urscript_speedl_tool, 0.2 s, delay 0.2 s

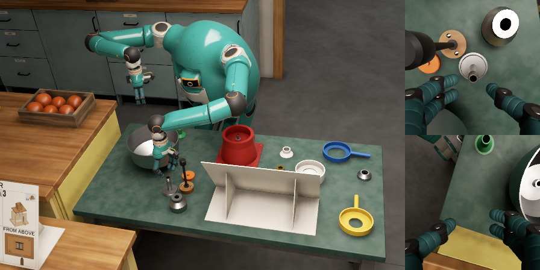R -394 1155 1825, -1 100 0, 14 0 -99, 45, tips 0 -31 145, 12 31 146, -12 31 146. L -264 1246 1423, 1 100 0, -64 1 -77, 37, tips 0 28 145, 12 -27 147, -12 -27 147. Base. Camera 2101, -6 60 80, 100 9 0

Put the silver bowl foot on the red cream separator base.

speedl(in_tool([0.000, 0.000, 0.000, 0.00, 0.00, 0.00]), a=5) # right
rq_move(162) # right
set_thumb([0.000, 0.000, 0.000]) # right
set_index([0.000, 0.000, 0.000]) # right
set_middle([0.000, 0.000, 0.000]) # right
speedl(in_tool([0.000, 0.001, 0.003, 0.00, 0.00, 0.00]), a=5) # left
rq_move(179) # left
set_thumb([0.000, 0.000, 0.000]) # left
set_index([0.000, 0.000, 0.000]) # left
set_middle([0.000, 0.000, 0.000]) # left
set_base([0.000, 0.000, 0.00])
